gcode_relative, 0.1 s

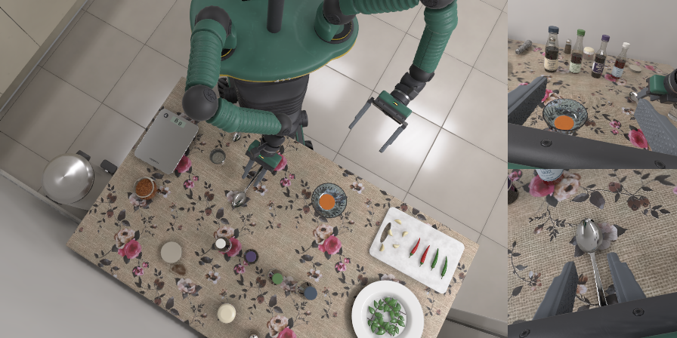R 489 -153 839, 45 -44 -78, -70 -72 1, 39. L 451 231 1020, 63 -74 -26, -76 -65 -1, 110. Base. Camera 759 -187 2224, -21 4 -98, 16 99 0

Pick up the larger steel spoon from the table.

T1 G91 G1 X-0.2 Y1.0 Z-7.5 A0.0 B0.0 C0.0 S33.7
T2 G91 G1 X0.0 Y0.3 Z-0.1
